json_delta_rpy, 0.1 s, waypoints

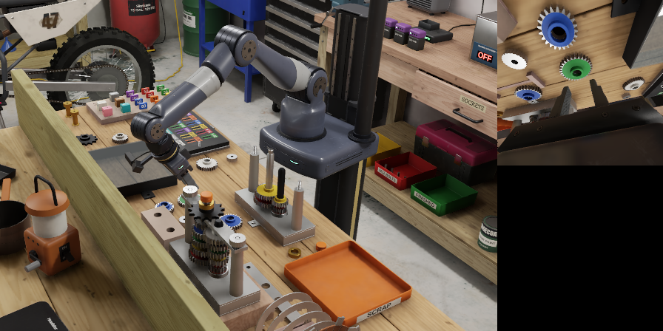R 567 73 61, -50 7 -87, -15 -99 0, 39. Base. Camera 1458 1287 959, -59 -65 -49, -75 66 3

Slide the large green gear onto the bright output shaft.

{"arm": {"position": {"x": 0.7, "y": 0.3, "z": -20.3}}, "base": {"forward": -0.1, "left": 0.2, "turn_left": 0.0}}
